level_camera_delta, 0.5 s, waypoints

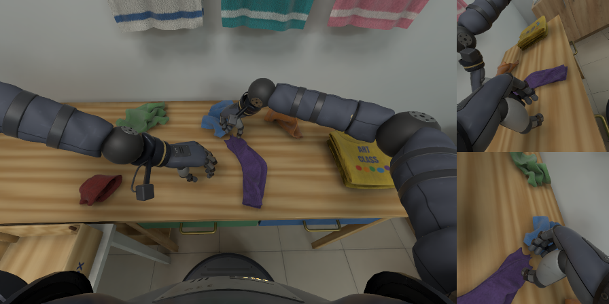R 16 507 452, 10 99 -4, -76 10 64, 35, tips 15 22 124, 21 71 125, 4 72 125, -13 72 122, -28 74 110. L -75 464 250, 13 99 4, -93 14 -35, 26, tips 15 -26 124, 21 -67 125, 4 -68 125, -13 -68 122, -28 -70 109. Base. Head 0 54. Camera 1356, 0 81 58, 100 0 0

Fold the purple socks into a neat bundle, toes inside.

R508517518502558505500t500500500i500500500m500500500r500500500l500500500 L500500500500500500501t500500500i500499500m500501499r500500501l500500500
